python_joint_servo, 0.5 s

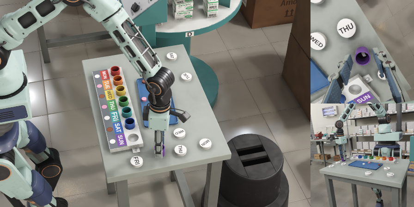R joints 15 47 -19 97 20 40 -23, 484 -251 41, -1 -1 -100, -35 -94 1, 49. Torso joints 421. Camera 226 -1313 1329, 16 69 -71, 97 -24 -1
arm.servo_j([0.260, 0.816, -0.324, 1.690, 0.346, 0.703, -0.398])
arm.gripper.move(0.049)
torso.move(0.421)

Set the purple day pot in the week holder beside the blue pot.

arm.servo_j([0.261, 0.811, -0.322, 1.700, 0.349, 0.689, -0.401])
arm.gripper.move(0.028)
